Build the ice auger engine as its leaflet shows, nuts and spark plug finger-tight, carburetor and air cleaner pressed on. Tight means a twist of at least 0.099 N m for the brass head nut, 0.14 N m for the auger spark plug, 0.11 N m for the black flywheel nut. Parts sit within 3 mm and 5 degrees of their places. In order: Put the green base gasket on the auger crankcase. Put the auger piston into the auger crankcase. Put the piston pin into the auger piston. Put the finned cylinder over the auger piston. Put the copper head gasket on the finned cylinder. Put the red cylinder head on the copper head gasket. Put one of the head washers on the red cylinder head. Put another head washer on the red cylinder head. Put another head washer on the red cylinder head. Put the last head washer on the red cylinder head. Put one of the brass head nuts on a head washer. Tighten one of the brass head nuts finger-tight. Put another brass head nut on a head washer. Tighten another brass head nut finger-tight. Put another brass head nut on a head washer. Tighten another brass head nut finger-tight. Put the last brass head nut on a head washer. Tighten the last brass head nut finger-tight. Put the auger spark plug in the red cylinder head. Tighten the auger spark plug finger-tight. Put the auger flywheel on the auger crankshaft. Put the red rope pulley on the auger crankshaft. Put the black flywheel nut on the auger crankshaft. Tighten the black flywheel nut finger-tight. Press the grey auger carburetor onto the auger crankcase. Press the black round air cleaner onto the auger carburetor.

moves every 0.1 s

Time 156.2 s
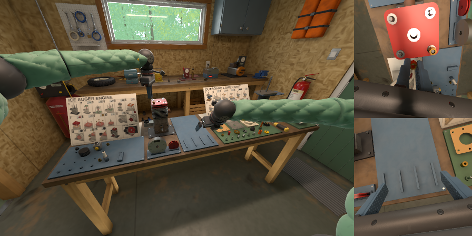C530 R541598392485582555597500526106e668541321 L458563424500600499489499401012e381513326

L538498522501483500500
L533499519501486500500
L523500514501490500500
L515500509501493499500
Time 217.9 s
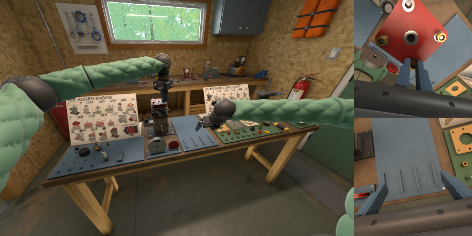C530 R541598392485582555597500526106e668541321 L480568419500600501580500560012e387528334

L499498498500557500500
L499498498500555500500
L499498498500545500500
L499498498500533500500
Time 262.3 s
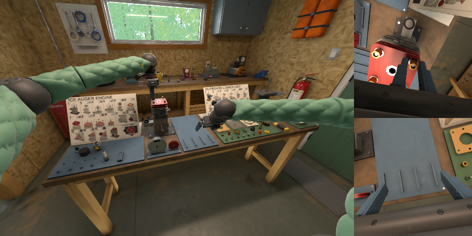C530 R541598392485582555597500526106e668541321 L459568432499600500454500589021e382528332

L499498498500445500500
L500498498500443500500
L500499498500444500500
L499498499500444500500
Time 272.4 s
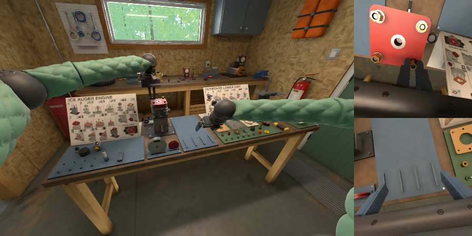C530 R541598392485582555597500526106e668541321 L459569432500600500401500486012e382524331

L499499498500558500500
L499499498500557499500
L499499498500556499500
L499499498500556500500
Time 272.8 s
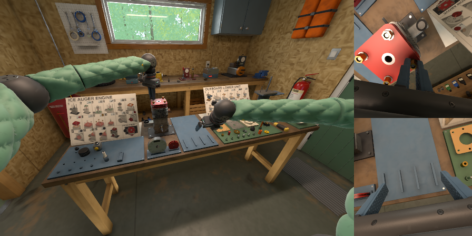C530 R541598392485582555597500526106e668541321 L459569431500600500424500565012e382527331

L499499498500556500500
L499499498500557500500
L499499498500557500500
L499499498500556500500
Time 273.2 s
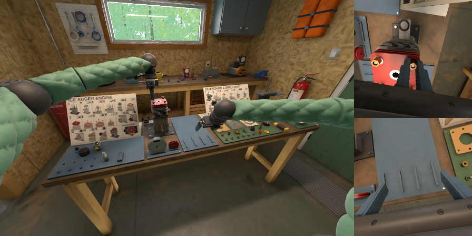C530 R541598392485582555597500526106e668541321 L459569431500600500498500600012e382530332

L499499499500556500500
L499499499500557500500
L499499499500556500500
L499499499500557500500
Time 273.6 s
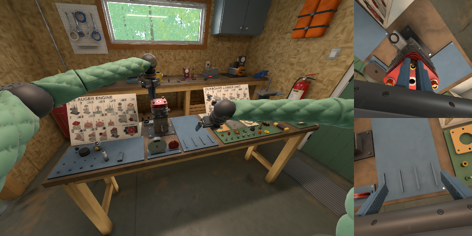C530 R541598392485582555597500526106e668541321 L459569432500600500573500569012e382533332

L499499499500556500500e508505505
L499499499500555500500
L499499499500549500500
L499499498500539500500
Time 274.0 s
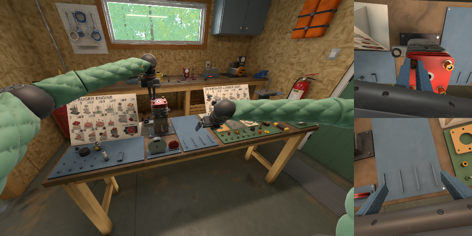C530 R541598392485582555597500526106e668541321 L459569432500600500600500499012e382534333

L499499498500523501500
L499499498500509500500
hold
L499499499500501500500
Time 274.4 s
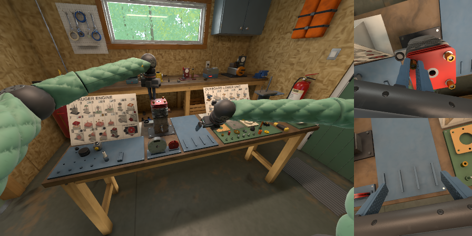C530 R541598392485582555597500526106e668541321 L459569432500600500598500479013e382534333

L499499499500501500510
L499499499500501500508
hold
hold
L500497498
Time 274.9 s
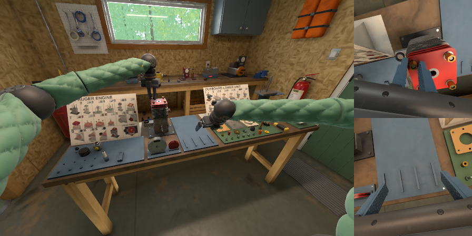C530 R541598392485582555597500526106e668541321 L459569432500600500598500478021e382534333

L499489497500499500500
L498480496500498500500
L494477491500493500500
L490479486500487500500
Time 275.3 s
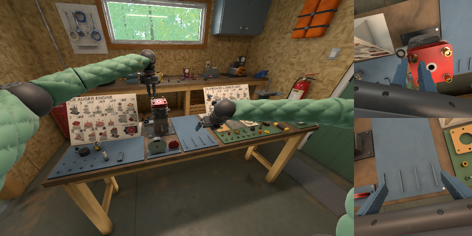C530 R541598392485582555597500526106e668541321 L459564431500600500598500481021e381531332

L486486482500483500500
L485493480500482500500
L485499480500481500500
L486501480500481500515
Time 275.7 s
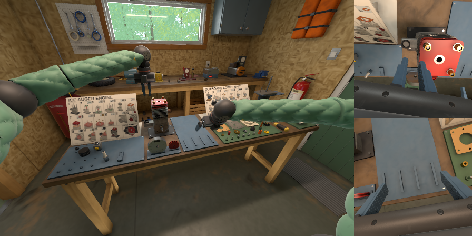C530 R541598392485582555597500526106e668541321 L454560424500600500600500506021e373530327

L486503480500481500500
L486505480500481500500
L485506480500481500500
L485507480500481499500e485503491
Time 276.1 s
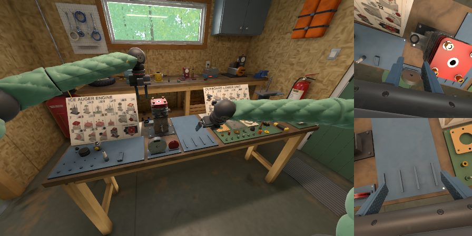C530 R541598392485582555597500526106e668541321 L447562415499600501593501537036e364531322

L485507480500482499500
L486507480499482500500
L486508480499481500500
L486509480500481500500
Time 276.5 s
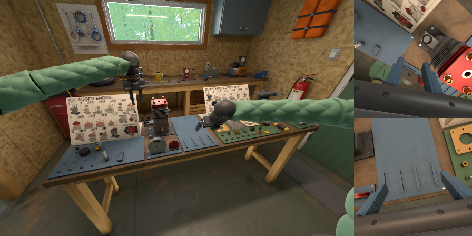C530 R541598392485582555597500526106e668541321 L442566408499600500581500558036e356532315

L486510480500482500500
L485510480500482500500
L486510480500481500500
L486511480500481499500
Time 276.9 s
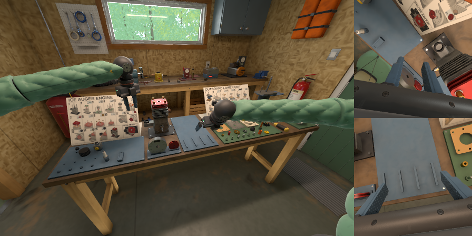C530 R541598392485582555597500526106e668541321 L436571400499600500562500578036e348534309

L485512480500481499500
L485512480499482500500
L486512480499481500500
L486512480500481500500
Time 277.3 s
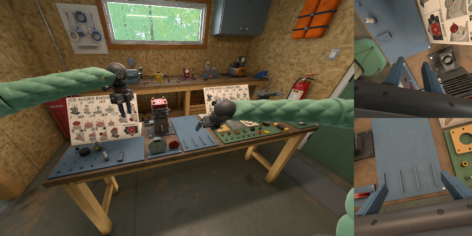C530 R541598392485582555597500526106e668541321 L430577391500600500534500594036e341537302

L486513480500481500500e487505486
L485513481500482500500
L485514480500481500500
L486514480500481500500
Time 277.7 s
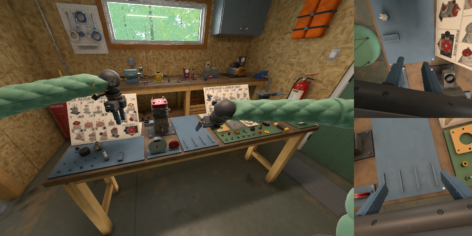C530 R541598392485582555597500526106e668541321 L424582384500600500510500599036e334538294

L486515480500481500500
L486516481500482500500
L485516480500482500500
L486516480500481500500
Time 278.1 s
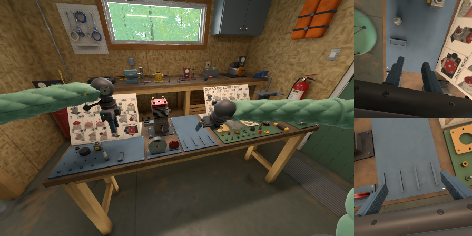C530 R541598392485582555597500526106e669541321 L418590375499600500479500598036e328542286

L486517480500481500500
L486518480500482499500e489507483
L485518480500482499500
L485518480500481500500
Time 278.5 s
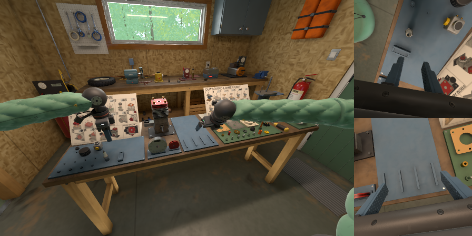C530 R542598392485582555597500526106e669541322 L412598367500600500453500588036e322545278

L486520481499481500500
L487519482499483500500
L489516485500486500500
L492510489500490500500
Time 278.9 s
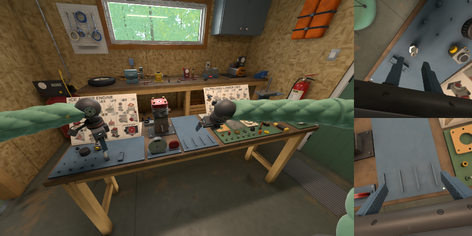C530 R542598392485582555597500526106e669541322 L407607360500600500432500573036e318549270

L495505494500494500500
hold
L500499499
hold
L500500498
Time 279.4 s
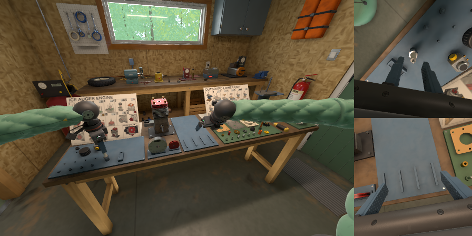C530 R542598392485582555597500526106e669541322 L406608358500600500428500570036e317550268

L500506499
L500515499500501500500
L499522499
L499525499
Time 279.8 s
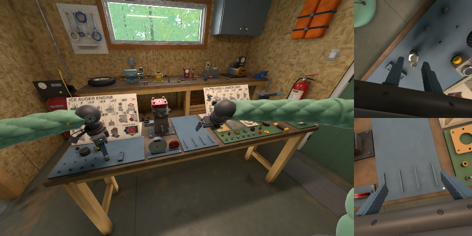C530 R542598392485582555597500526106e669541322 L406614358500600499429500570036e317552269

L499522499e502509505
Re498500504 L500515499e501505505
L500508499501500500500
L500505499
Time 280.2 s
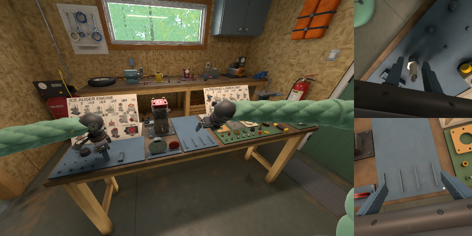C530 R542599392485582555597500526106e669542322 L406623358500600500429500570036e317555269

hold
L499500499
L499499499500500500474
L500499499
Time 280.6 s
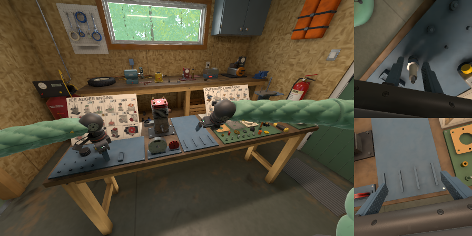C530 R542599392485582555597500526106e669541322 L406623359500600500429500570036e317555269

hold
hold
hold
hold
L500489499
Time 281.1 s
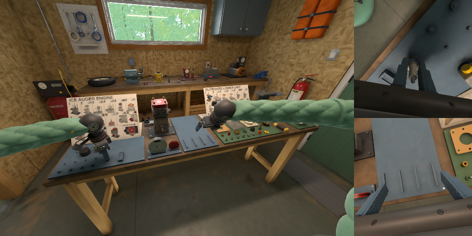C530 R542599392485582555597500526106e669541322 L406623358500600500429500570020e317555269

L501478500500499500500
L506468505500495500500
L512463511500490500500
L517460517500486500500e514483526
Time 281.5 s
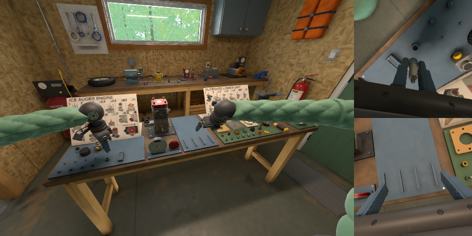C530 R542599392485582555597500526106e669542322 L410609362500600500422500563020e319551272

L520462521500483500500e517482530
L522464522500481500500e519482531
L522467522500481500500
L521469522501482500500
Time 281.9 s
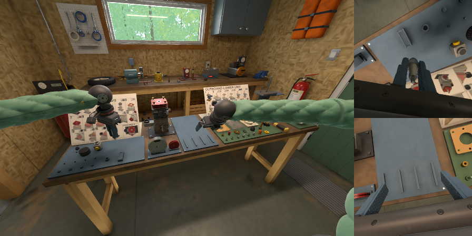C530 R542598392485582555597500526106e669541322 L419594372500600499408500539020e326542284

L521470522501482500500
L521473521500482500500
L522474521500481500500
L522474522500481500500
